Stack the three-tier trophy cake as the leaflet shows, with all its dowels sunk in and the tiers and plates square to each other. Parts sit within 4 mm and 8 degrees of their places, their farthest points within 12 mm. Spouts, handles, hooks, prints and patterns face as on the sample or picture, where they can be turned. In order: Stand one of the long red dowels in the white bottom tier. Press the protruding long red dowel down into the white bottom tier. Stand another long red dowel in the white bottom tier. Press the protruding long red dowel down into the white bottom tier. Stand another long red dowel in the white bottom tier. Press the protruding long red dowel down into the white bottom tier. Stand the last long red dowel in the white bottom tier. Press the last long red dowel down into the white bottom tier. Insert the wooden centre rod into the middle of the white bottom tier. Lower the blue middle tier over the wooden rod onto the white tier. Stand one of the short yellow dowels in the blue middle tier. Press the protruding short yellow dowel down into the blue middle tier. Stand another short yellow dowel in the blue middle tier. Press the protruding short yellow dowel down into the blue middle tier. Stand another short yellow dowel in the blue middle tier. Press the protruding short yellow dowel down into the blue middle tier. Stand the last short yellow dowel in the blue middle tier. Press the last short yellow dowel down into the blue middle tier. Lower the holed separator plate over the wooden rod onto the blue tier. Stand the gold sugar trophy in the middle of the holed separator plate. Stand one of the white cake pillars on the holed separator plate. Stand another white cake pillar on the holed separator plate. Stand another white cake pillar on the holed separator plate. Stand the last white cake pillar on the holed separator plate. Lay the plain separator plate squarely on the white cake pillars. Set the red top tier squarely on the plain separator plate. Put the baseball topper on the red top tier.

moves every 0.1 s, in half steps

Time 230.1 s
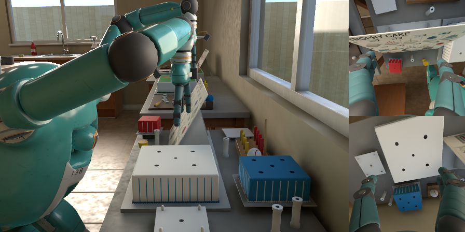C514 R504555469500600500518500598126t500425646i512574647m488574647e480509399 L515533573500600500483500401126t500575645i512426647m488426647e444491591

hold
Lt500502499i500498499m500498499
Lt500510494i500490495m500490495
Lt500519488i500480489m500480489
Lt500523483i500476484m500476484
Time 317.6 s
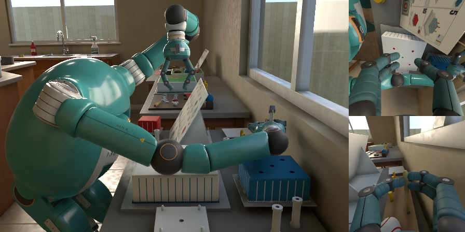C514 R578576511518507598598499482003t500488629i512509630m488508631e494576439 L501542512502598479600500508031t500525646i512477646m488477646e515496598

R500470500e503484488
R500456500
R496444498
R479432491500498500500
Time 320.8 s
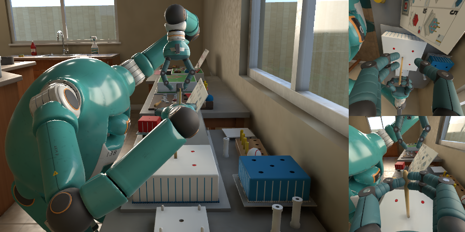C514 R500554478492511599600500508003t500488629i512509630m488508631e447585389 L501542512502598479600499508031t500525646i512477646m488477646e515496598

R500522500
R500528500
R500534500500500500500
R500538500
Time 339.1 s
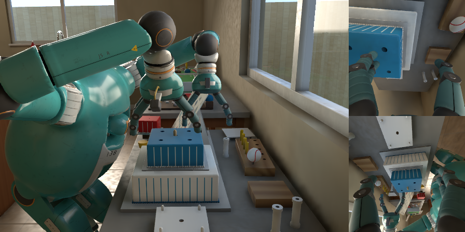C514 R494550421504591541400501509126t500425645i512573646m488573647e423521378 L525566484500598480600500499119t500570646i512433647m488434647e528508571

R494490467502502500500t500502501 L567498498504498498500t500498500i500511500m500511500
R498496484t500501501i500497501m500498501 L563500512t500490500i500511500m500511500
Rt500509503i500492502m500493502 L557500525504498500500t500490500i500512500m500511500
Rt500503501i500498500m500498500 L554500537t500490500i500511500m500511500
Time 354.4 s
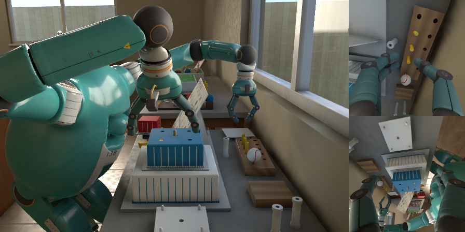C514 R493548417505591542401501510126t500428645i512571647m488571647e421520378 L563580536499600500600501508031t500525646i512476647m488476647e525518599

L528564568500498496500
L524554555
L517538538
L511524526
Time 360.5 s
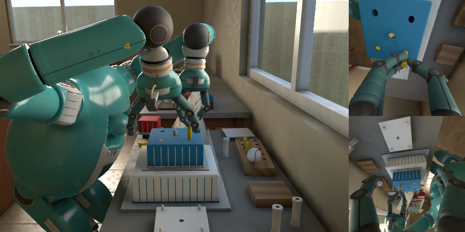C514 R493548417505591542401501510126t500428645i512571647m488571647e421520378 L510561466495600498600505508000t500508645i512494646m488489647e521504542

L500522500t500495498i500503498m500505498
L500526500t500494498m500506498
L500528500t500493497i500504498m500507498
L500524500
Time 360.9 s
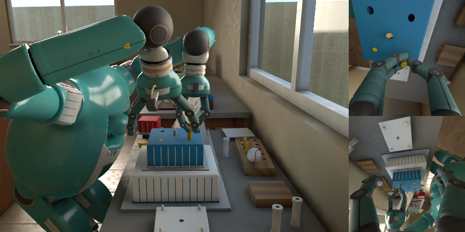C514 R493548417505591542401500510126t500428645i512571647m488571647e421520378 L510565466495600498600505508000t500507645i512495646m488489647e522506542

L500516500
Lm500508497
hold
hold
L500508500t500497499i500502500m500504499
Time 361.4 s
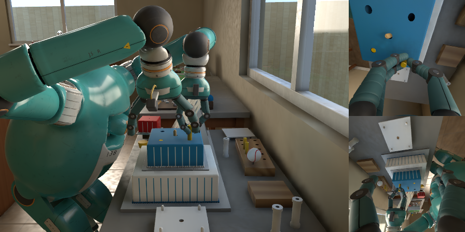C514 R493548417505591542401500510126t500428645i512571647m488571647e421520378 L510566465495600498600505508000t500507645i512495645m488489646e523506542

L500510500t500499500i500499500m500500501
L500510500t500502500i500498500m500498500
Lt500503500i500497500m500497500
L500492502t500504500i500496500m500496500
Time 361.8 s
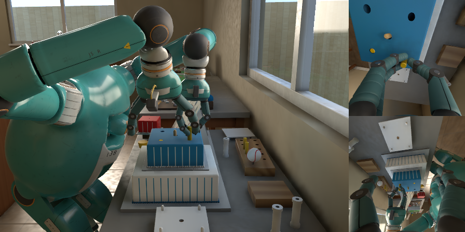C514 R493548417505591542401500510126t500428645i512571647m488571647e421520378 L510567466495600498600505508002t500509645i512494645m488486647e523507542

L498474500t500509500i500489501m500492500
L494454499500500502500t500514500i500481500m500486499
L486450498i500481500m500490499
L472464495501500506500i500490501m500496500
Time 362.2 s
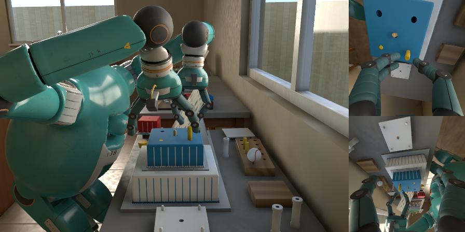C514 R493548417505591542401500510126t500428645i512571647m488571647e421520378 L508558465494600498600506508030t500522645i512476646m488475646e521503542

L463484491503500510500t500503501i500498501m500501501
L473504493501500508500
L488516499500500504500i500502500m500502500
L496520502
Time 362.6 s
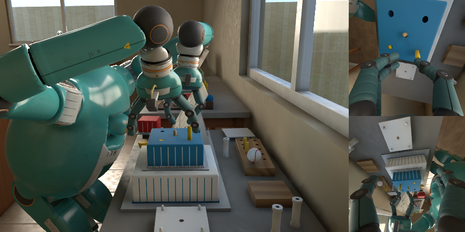C514 R493548417505591542401500510126t500428645i512571647m488571647e421520378 L503559464489599499599511508031t500524646i512476647m488476647e520504540

L500520502
L500522500
L500528500t500501500
L500536500t500502500
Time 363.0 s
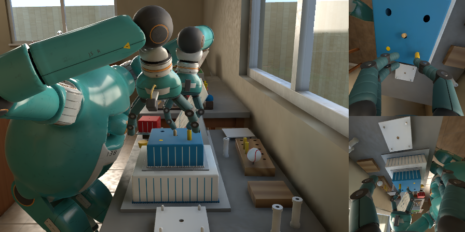C514 R493548417505591542401501510126t500428645i512571647m488571647e421520378 L503563465489599499599511508029t500523645i512476647m488477647e521505540

L500540500
L500538500t500503501
L500532500
L500526500
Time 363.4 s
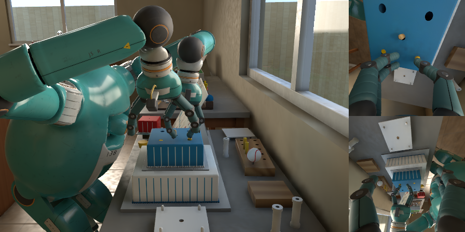C514 R493548417505591542401500510126t500428645i512571647m488571647e421520378 L503569465489599499599511508030t500523645i512476647m488477647e523508540

L500522500
L500516500t500503501
hold
Lt500504502
hold
L498510500
L498498500t500505502
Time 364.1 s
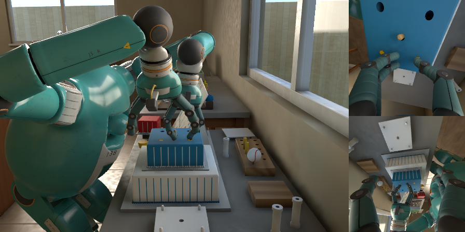C514 R493548417505591542401501510126t500428645i512571647m488571647e421520378 L503570465490599498599510508029t500523645i512476647m488477647e523509540

L500482500t500505502
L504458502
L509440511t500499500
L528444534500500500500t500497499
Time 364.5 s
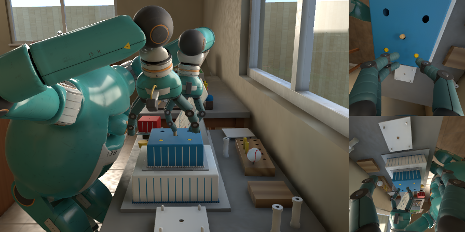C514 R493548417505591542401500510126t500428645i512571647m488571647e421520378 L504562466489599499599511508034t500527647i512476647m488477647e522506541

L552458557500500498500
L566480572500500496500e515490574
L569496579e515496576
L571502581502500496500
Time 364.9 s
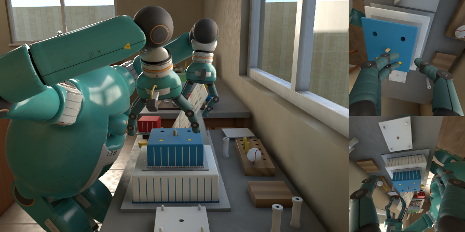C514 R493548417505591542401500510126t500428645i512571647m488571647e421521378 L517557480491600498599509508031t500525646i512476647m488477647e525503556

L571506579
L569520577500500496500
L566534574500500496500
L564546570500500496500
